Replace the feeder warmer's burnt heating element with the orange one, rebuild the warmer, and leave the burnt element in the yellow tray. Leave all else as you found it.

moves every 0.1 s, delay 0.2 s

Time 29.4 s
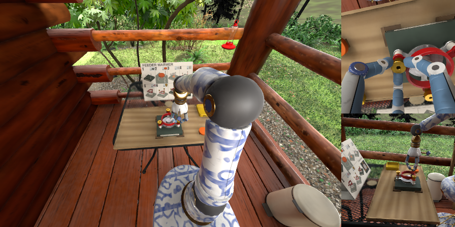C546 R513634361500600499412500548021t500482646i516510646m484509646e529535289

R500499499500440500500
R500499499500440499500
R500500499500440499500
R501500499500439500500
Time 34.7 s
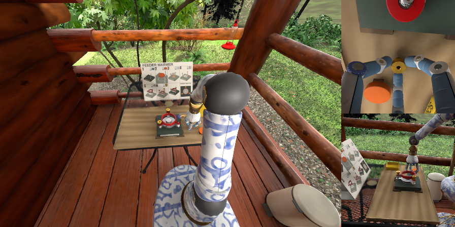C546 R534653363500600499535501594027t500479647i519511646m482510646e531539300

hold
R500494500t500497500i502501500m497502501
R500484499
R497473501500514500500
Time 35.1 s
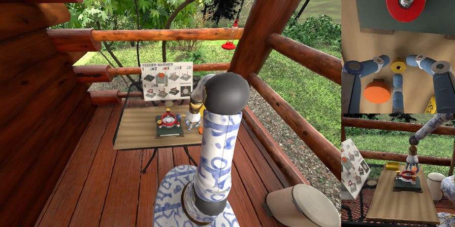C546 R534653363500600499535501594034t500475647i521512646m479512646e531539300

R492464504500535500500i501501500m499501500
R484464510499550500500
R476468515499555500500
R469476519500555500500
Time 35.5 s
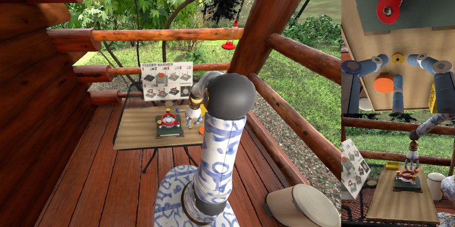C546 R532643364500600500556500583039t500472647i524513647m476514647e530537295

R464483520500555500500
R462489521500556500500
R461492522500556500500
R462495522500555501500
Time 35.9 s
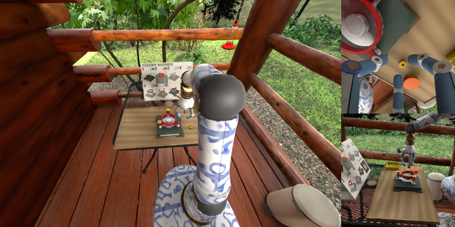C546 R520632371500600499599500516039t500472647i524514646m476514647e525538297

R462498522501554501500
R467499519501546500500
R475499514500534500500
R486500508500521501500
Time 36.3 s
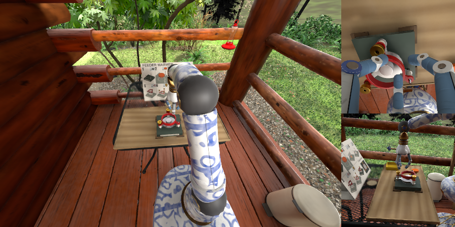C546 R504630381500600499579499439039t500472647i524514646m476514647e515543304

hold
hold
hold
hold
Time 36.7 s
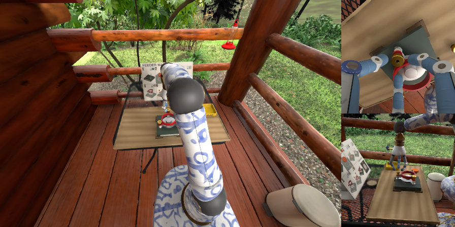C546 R496629385500600499553499416039t500472647i524514646m476514647e510546308

R499505500
R499510500
R499511500
R500509500t500504500i498499500m503498500
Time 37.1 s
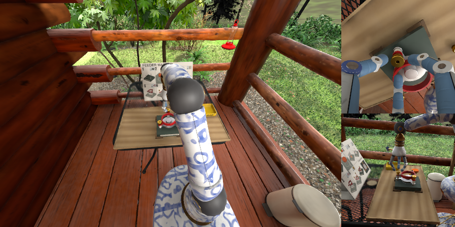C546 R496631385499600499554499416039t500472647i524514646m476514647e510546308

R500506500t500509500i493496500m507496500
Rt500508500i494497500m506496500
Rt500505498i494497498m506497498
Rt500502500i499499500m502499500
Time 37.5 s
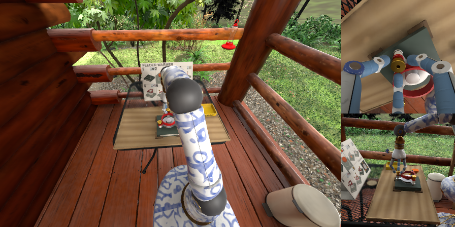C546 R496634385499600499554499416028t500479647i519511647m481511647e510547308

Rt500505500i496498500m504498500
Rt500501500i499499500m502499500
R500500500500496499500t500505498i494496497m507496497
R500501500500476499500t500508495i489494494m511493494
R500500500500453500500t500509495i489493494m511493493
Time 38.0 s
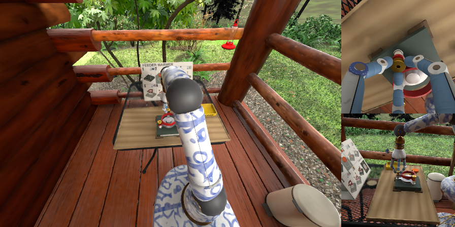C546 R496634385499600499554500416023t500481647i517510647m483510647e510547308

R500499499500442501500m511494494
R500499499500440500500i491493495
R500499500500439500500m510495495
R500499500500439500500
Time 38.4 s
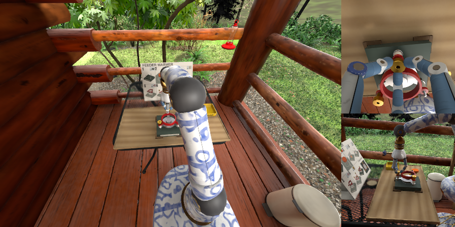C546 R496635385500600499591500459021t500481646i516510646m484509646e512547309

R500499500500440501500
R500499500500440501500
R500499500500440500500
R500499499500439500500
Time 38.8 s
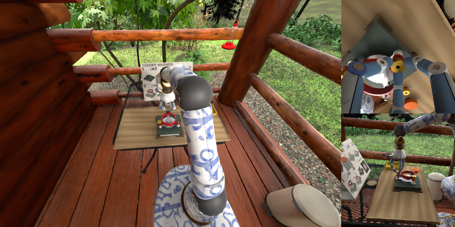C546 R496635385500600499589500545021t500482646i516510646m484509646e517546310

R500499499500439500500
R501499500500440500500
R501499500500440500500
R500499500500440500500
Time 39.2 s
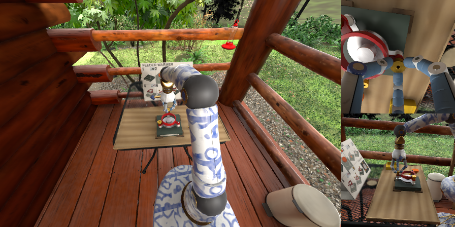C546 R496634385500600499520501598021t500482646i516510646m484509646e521546311

R500499500500440500500
R501499500500440500500
R501499500500440500500
R501499500500439500500
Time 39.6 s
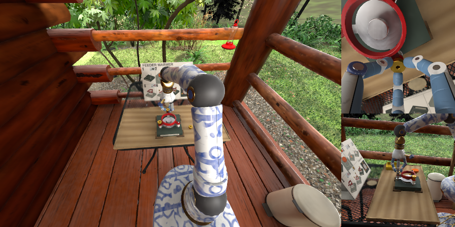C546 R496634385500600499436500577021t500482646i516510646m484509646e525546313

R500499500500439500500
R500499500500440500500
R500499500500440500500e514504506
R501499500500440500500t500506498i493495497m508496496
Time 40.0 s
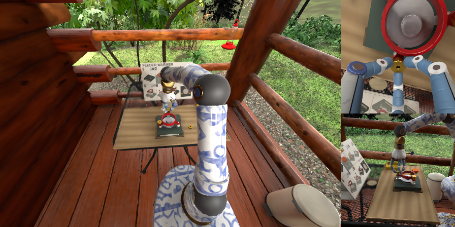C546 R496634385500600499400500498021t500482646i516510646m484509646e529547314

R501499500501440500500t500502499i498498499m503499499
R500499500501448500500t500499500i501500500m499500500
R500499500500489500500t500498500i501500500
R500498500500534500500t500498500i502501500m499501500
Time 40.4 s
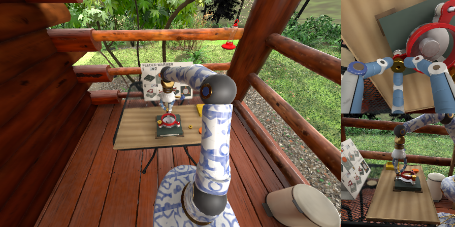C546 R496634385500600499447499415022t500481646i517510646m483510646e536549317

R500498500500556500500t500498500
R500499500500560500500
R500500500500561500500
R500500499500561500500t500499500i501500500m498501500
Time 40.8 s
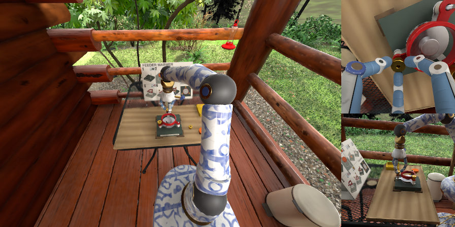C546 R496634385500600500421499439026t500479646i518511646m482511646e533548316

R500500500499560500500t500499500
R500500500499560500500
R500500500500560500500t500499500i501500500
R500499500500560500500
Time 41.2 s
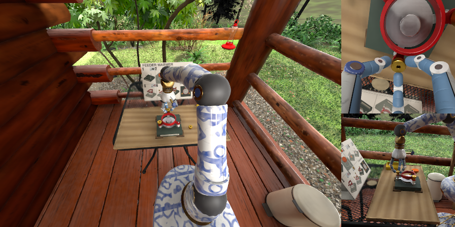C546 R496634385500600499403500524028t500478646i519511646m481511646e528547314

R500499500500560500500m499500500
R500500500500560500500t500499500
R500500500500560500500
R500500500500560500500
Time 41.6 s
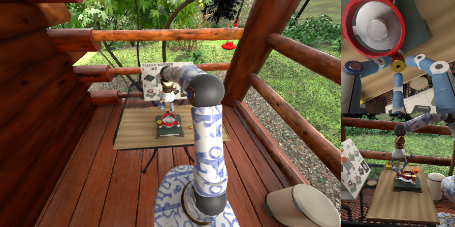C546 R496634385500600499458501591030t500477646i520511646m480512646e524546312

R500500500500561500500
R500500499500561500500
R500499500500560500500
R500499500500560500500
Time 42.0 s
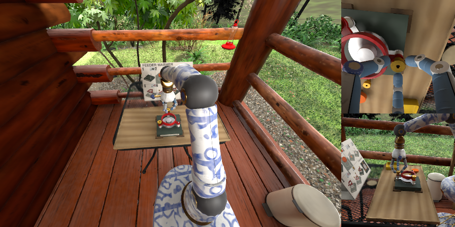C546 R496634385500600499545501589031t500476646i520511646m479512646e519546311

R500500500500560500500
R500500499500560500500
R500501500500560500500
R500502500500560500500t500501500i499499500m502499500
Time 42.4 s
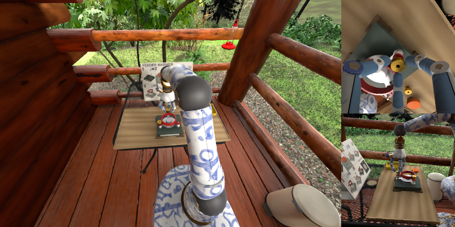C546 R496634385500600499598501521031t500476646i520511646m479512646e515546310

R500501500500560500500t500503500i497498500m504498500
R500500499500556500500t500503501i497498501
R500500500500535500500t500503500i497498500m504498500
R500500500500513499500t500504500i496498500m504498500
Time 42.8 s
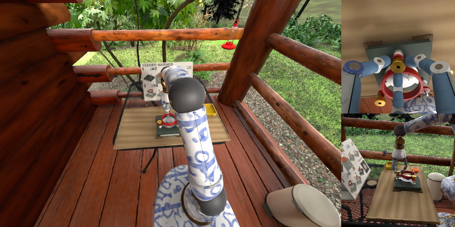C546 R496634385499600499570500429027t500478646i519510646m481511646e510547308

Rt500501500i499500500m501499500
Rt500504499i495498498m505497498
R500500500500496500500t500507497i491495495m509495495
R500500500500475500500
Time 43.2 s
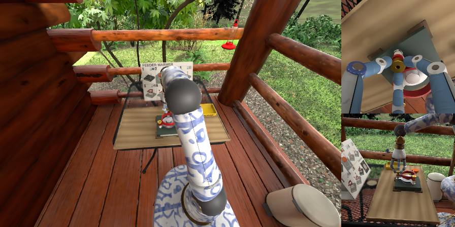C546 R496634385500600500553500415024t500479647i517509647m483510647e509547308

R500499500500452500500t500507497i491495496m509495496
R500499500500442500500t500507497i491494496m510495496
R500499500500440500500t500508497i490493495m511495495
R500499500500439500500t500509496i489492494m513494494
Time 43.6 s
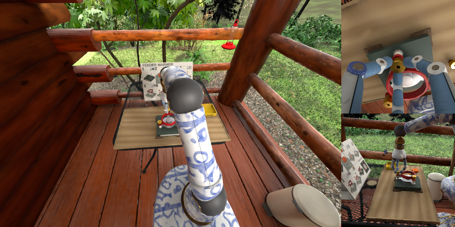C546 R496634385500600499586500449021t500481646i516509646m484509646e512547309

R500499500500439500500t500510496i488492494
R500499500500440500500t500509496
R500499500500440500500
R500499500500440500500e514500504
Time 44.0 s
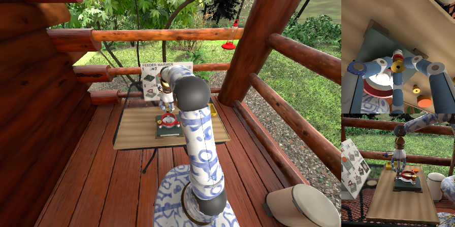C546 R496634385500600499597500525021t500481646i515509646m484508646e515546310

R500499500500440500500
R500499500500440500500
R500499500500439500500i489491494m514495494
R500500500499439500500
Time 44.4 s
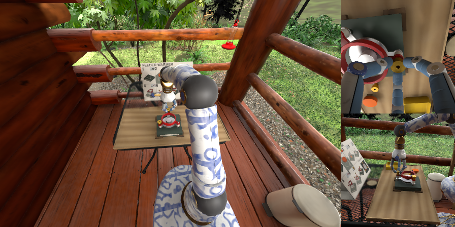C546 R496634385500600500542500591021t500481646i515509646m484508646e520546311

R500500500499440500500
R500499500500440500500
R500499499500440500500
R500500499500439500500
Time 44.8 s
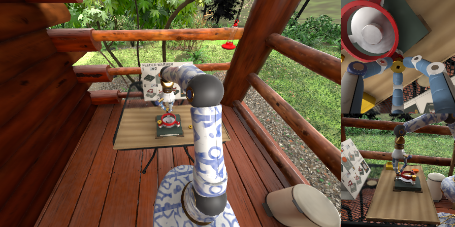C546 R496634385500600499455501589021t500481646i516509646m484509646e524546313

R500500499500439500500
R500500499500440500500
R500500500500440500500
R501500500500440500500
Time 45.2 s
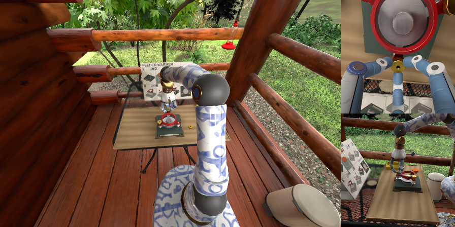C546 R496634385500600499402500520021t500481646i516509646m484509647e528547314

R501500499500440500500t500507497i491493495m510496495
R501500499500439499500t500502499i497498498m504499498
R501500500500448499500t500499500i501500500m499500500
R500499500500489500500t500499500i501501500m499501500
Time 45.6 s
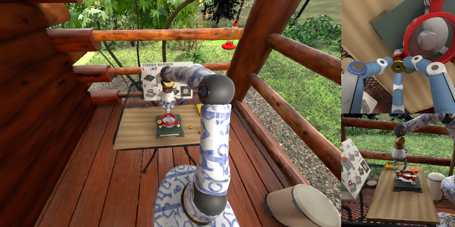C546 R496634385499600499423499436021t500481646i516509646m484509647e533548316

R500498500500534500500t500498500i502500500m499501500
R500498500500556500500t500498500i502501500m499501500
R500499500500561500500t500497500i503501500m498501500
R500500500500561500500t500499500i502502500
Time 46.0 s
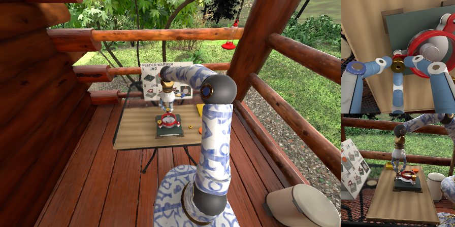C546 R496634385500600499437499423025t500479646i517510647m482510647e534549316

R500500500500560500500i501501500
R500500500500560500500t500499500i501501500m498501500
R500499500500560500500t500499500
R500499500500560500500
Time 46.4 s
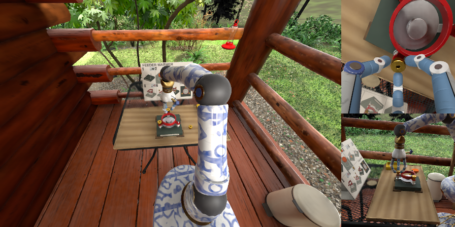C546 R496634385500600499400500502029t500477646i520511647m480511647e529547314

R500500500500560500500
R500500500500560500500
R500500500500561500500
R500500500500560500500
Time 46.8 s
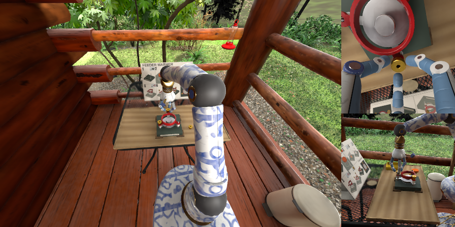C546 R496634385500600499439501579032t500476646i520512647m479512647e524546312

R500500500500560500500
R500499499500560500500
R500499499500560500500
R500500500500560500500
